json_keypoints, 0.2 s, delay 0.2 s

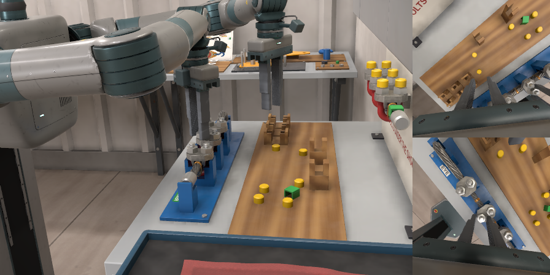R 499 21 92, 0 0 -100, 76 -65 0, 32. L 656 154 131, 1 0 -100, -45 -89 0, 35. Camera 818 -1006 447, -27 91 -33, 96 26 -6
{"right": {"points": [498.9, 21.6, 211.6, 479.4, 38.1, 91.6, 518.4, 4.4, 91.6]}, "left": {"points": [655.2, 154.0, 251.0, 643.5, 128.9, 131.0, 668.2, 178.3, 131.0]}}

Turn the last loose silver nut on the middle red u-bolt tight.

{"right": {"points": [497.4, 24.7, 211.1, 495.3, 34.1, 91.1, 498.9, 14.4, 91.2]}, "left": {"points": [655.3, 153.9, 250.9, 643.7, 128.9, 130.9, 668.4, 178.3, 131.0]}}
